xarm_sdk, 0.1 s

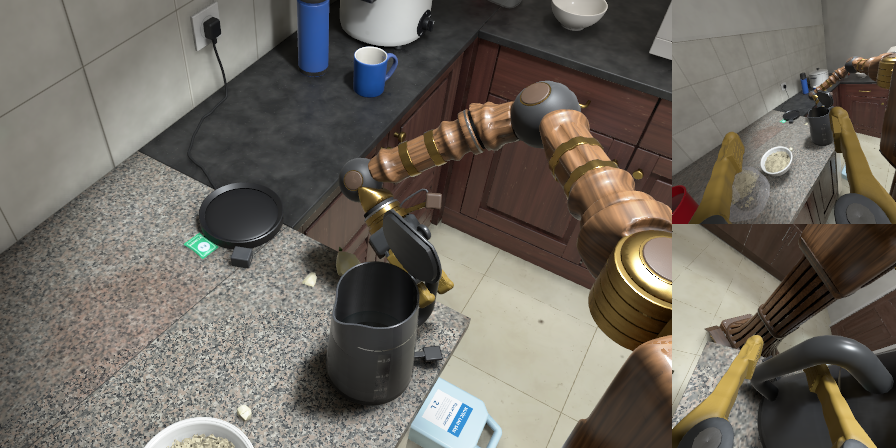R 165 -474 124, -38 81 -44, 73 56 40, 50. L 429 62 470, -2 -100 -7, -100 2 2, 100. Camera 460 76 921, -16 -66 -73, -98 21 2
right.set_servo_cartesian([165.2, -473.9, 123.7, 137.5, -53.4, 163.9])
right.set_gripper_position(425)
left.set_servo_cartesian([428.8, 62.1, 470.2, 167.7, -85.9, -79.0])
left.set_gripper_position(850)

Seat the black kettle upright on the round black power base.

right.set_servo_cartesian([165.5, -473.7, 124.0, 137.6, -53.4, 163.8])
right.set_gripper_position(222)
left.set_servo_cartesian([428.8, 62.2, 470.0, 168.1, -85.9, -79.3])
